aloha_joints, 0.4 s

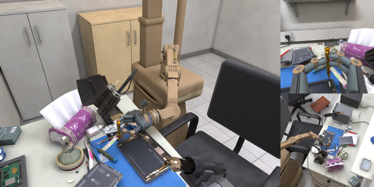R joints 35 86 27 96 -72 47, 405 -476 847, -5 -100 1, -100 5 0, 2, tips 0 -7 107, 10 10 110, -10 9 110. Torso joints 274. Camera 892 -659 1337, -73 40 -55, 49 87 0
[0.610, 1.503, 0.473, 1.670, -1.257, 0.822, 0.02, 0.000, -0.007, 0.107, 0.010, 0.010, 0.110, -0.010, 0.009, 0.110, 0.274]

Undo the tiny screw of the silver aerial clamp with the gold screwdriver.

[0.613, 1.497, 0.504, 1.656, -1.262, 0.852, 0.00, 0.000, 0.008, 0.089, 0.010, -0.002, 0.105, -0.010, -0.003, 0.105, 0.274]
